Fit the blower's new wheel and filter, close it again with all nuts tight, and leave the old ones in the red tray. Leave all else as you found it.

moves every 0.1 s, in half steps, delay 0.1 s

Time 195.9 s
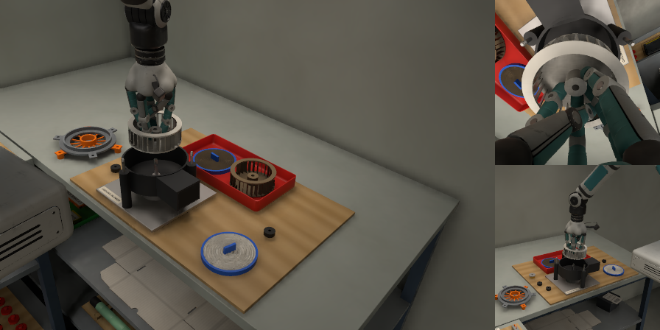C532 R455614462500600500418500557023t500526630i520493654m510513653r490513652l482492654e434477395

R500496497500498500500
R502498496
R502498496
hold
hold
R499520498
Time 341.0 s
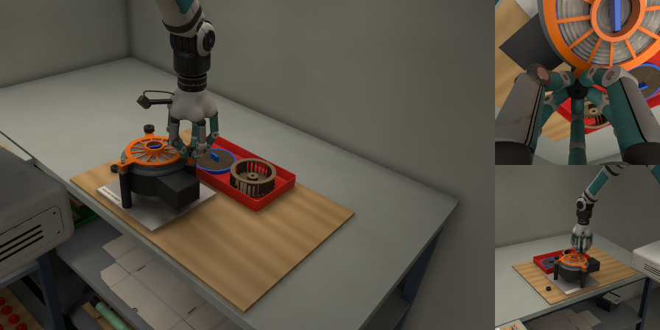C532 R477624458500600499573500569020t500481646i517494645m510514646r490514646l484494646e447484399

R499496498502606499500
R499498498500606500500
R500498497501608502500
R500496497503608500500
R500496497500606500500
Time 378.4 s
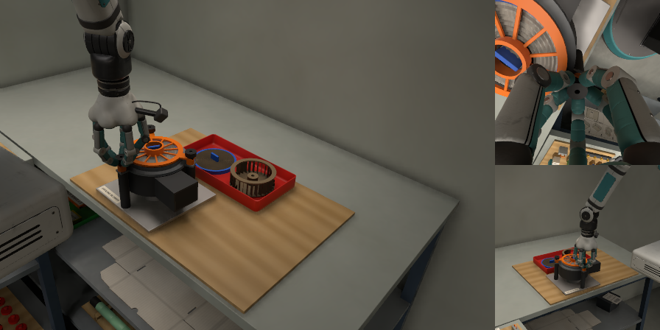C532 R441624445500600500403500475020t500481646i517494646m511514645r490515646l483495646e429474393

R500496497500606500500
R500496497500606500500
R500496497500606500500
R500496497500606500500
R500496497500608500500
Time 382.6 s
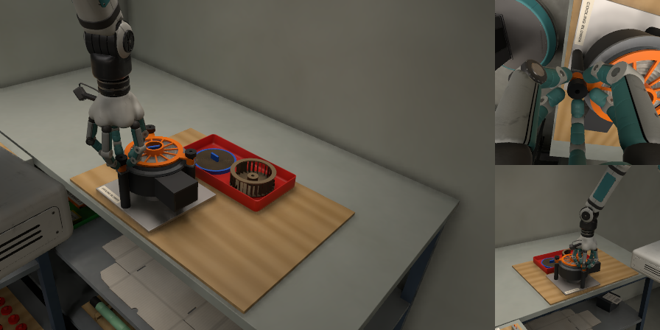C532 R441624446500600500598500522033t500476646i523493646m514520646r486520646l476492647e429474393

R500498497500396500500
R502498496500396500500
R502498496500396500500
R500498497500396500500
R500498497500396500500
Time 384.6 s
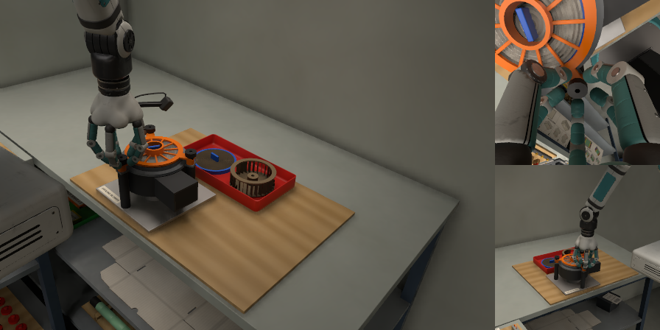C532 R441624445500600500444500417033t500475646i523493646m514520647r486520646l476492647e429474393

R500498497500480500500
hold
hold
Rt500502500i499500501m499498500r501498500l502501500
R500498497500502500500t500505500i496501501m497495500r503496500l505502500
hold
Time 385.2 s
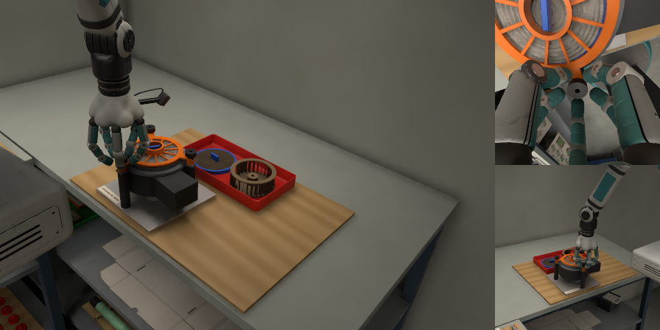C532 R441624445500600499458500409030t500477647i522493647m514519647r487519647l478493647e429474393

R500498497501504502500t500505500i494502500m497495500r503496500l505501500
R500498497501518502500t500505500i495501499m497496500r503496500l505501500
R502498496502536499500t500502499i495501497m497497498r502497498l504501498
R500498497500564500500t500504497i491503495m494493495r504494496l508502495
R500498497500592500500t500506495i490504494m493491493r505492494l511503493
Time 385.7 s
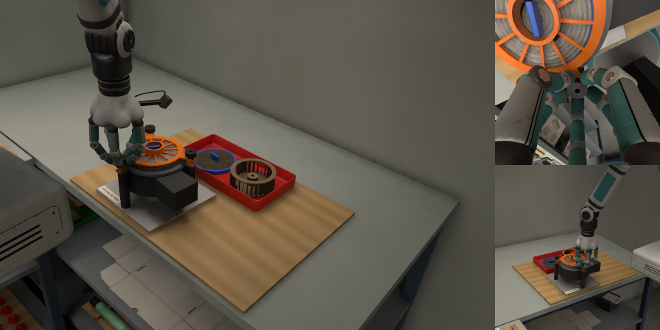C532 R441624445500600500441500419021t500481647i518494647m511515647r489515646l481494647e429474393

R502498499500604500500t500507496i490504494
R500496497500606500500t500508496i489504493m492491493r506492494l512503493
R500496497500606500500i487504493m491490493r507491494l513503493
R500496497500606500500t500509496l514504493
R500496497500608500500m491489492
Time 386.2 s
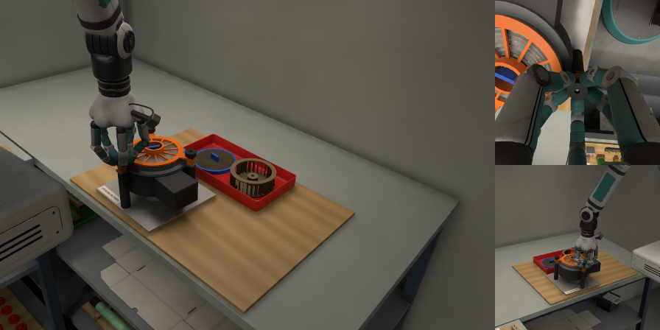C532 R441624445500600500400500502019t500482646i517495646m511514646r490514645l482495646e429474393

R500496497500608500500
R500496497500606500500l514503492
R500496497500606500500
R500496497500608500500
R500496497500608500500
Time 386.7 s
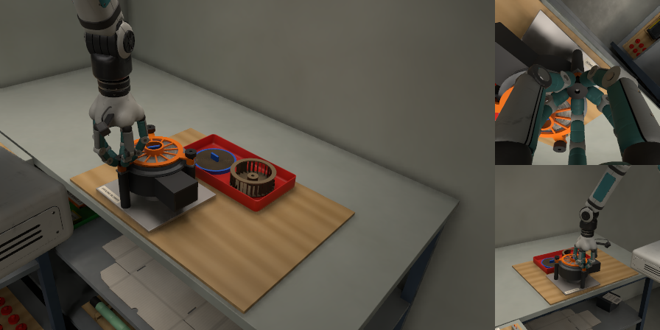C532 R441624446500600500457500590019t500482646i517495646m511514646r490514645l482495646e429474393

R500496497500606500500
R500496497500606500500
R500496497500608500500
R500496497502608499500
R500496497502606499500
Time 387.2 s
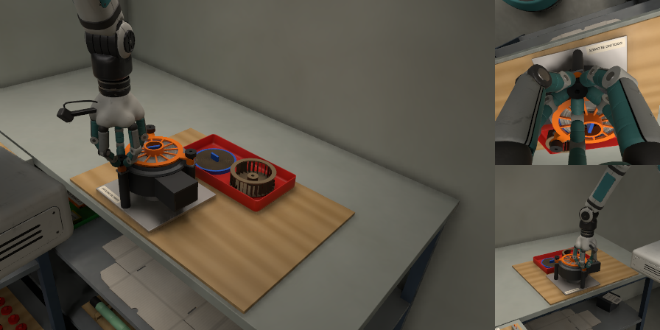C532 R441624446500600499544500590019t500482646i517495646m511514646r490514645l482495646e429475394

R500496497501606502500
R500496497501606502500
R500496497500608500500
R500496497500608500500
R500496497500606500500
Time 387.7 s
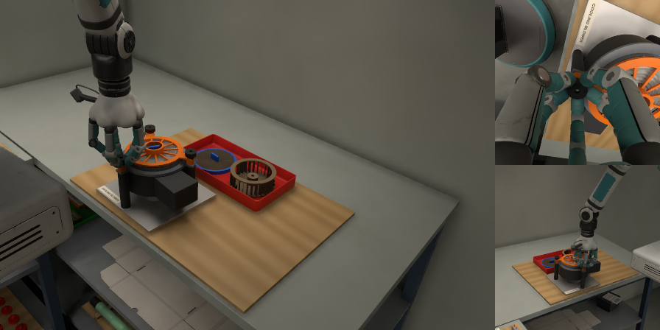C532 R441624445500600500600500502019t500482646i517495646m511514646r490514645l482495646e430475394

R500496497500606500500
R500496497500606500500
R500496497502608499500
R500496497502608499500
R500496497500606500500
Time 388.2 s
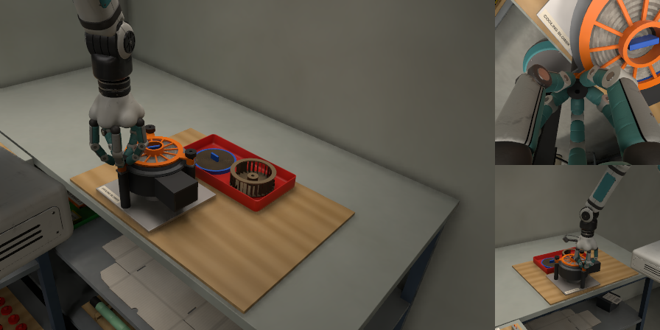C532 R441624445500600500564500423019t500482646i517495646m511514646r490514645l482495646e430475393

R500496497500606500500
R500496497500586500500
R500496497500546500500
Rt500508496i489502495m491492494r506493496l512501494
Rt500506497i492502496m493494495r504495497l510501495
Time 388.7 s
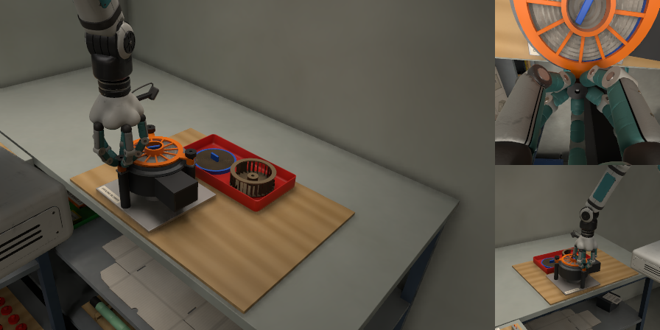C532 R441624445500600500499500400019t500482646i517495646m511514646r490514645l482494646e430475393

hold
Rm493493495
hold
hold
R500494497
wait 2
Rt500503498i495501498m496496497r503497498l506501497
Rt500501500i499500500m500499500r500499500l501500500
R500496497500498500500t500499500i501500500m500501500r500501500l499500500
R500496497500490500500m500501500r500501500
R500496497500456500500t500499499i501500499m500501499r500501499l499500499
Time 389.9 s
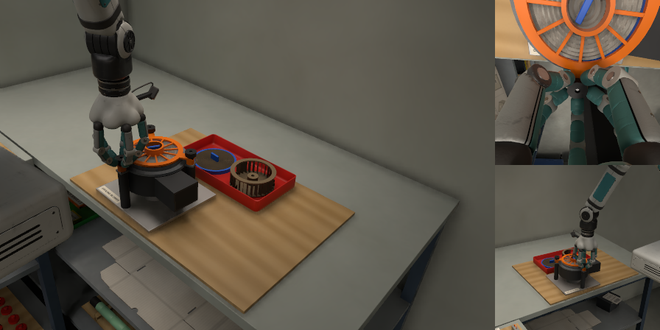C532 R441624445500600500501500400023t500481646i519495647m512516647r489516646l481494647e429474393

R500498497500416500500m501501499r499501499
R500498497500398500500t500496500i504498500m502503500r498503500l497499500
R500498497501394502500i503498500r498503500
R502498496501394502500m502502500
R502498496500394500500t500498500i502499500l498499500
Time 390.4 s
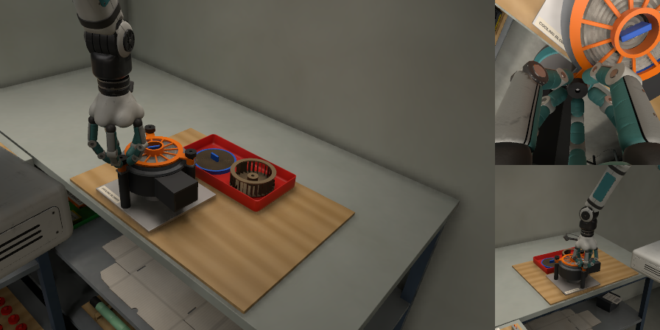C532 R441624446500600500566500425029t500477646i522493646m513518646r487518646l479493646e429474393

R500498497500394500500m501501500
R500498497500394500500t500499501r499501501
R500498497500394500500
R500498497500394500500
R500498497500394500500
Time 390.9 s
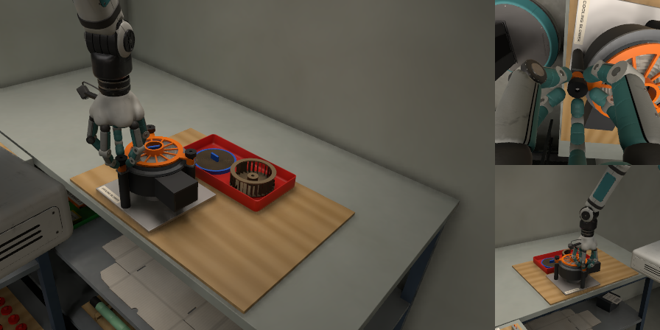C532 R441624445500600500599500514033t500475647i524492646m514519646r486520646l477492646e429474393

R500498497500394500500
R500498497500394500500
R500498497500394500500
R500498497500394500500
R500498497500394500500
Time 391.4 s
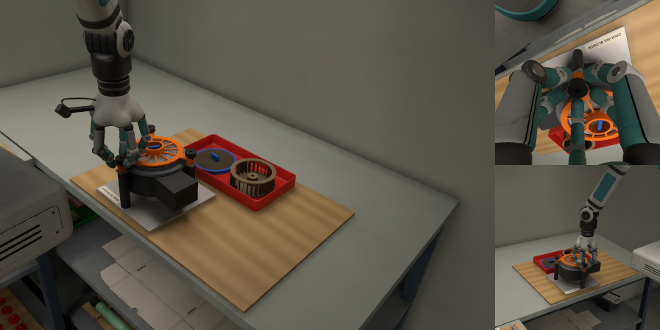C532 R441624445500600500542500591033t500475647i524492646m514519646r485520647l477492646e429474393

R500498497500394500500
R500498497500394500500
R500498497500394500500
R500498497500394500500
R500498497500394500500
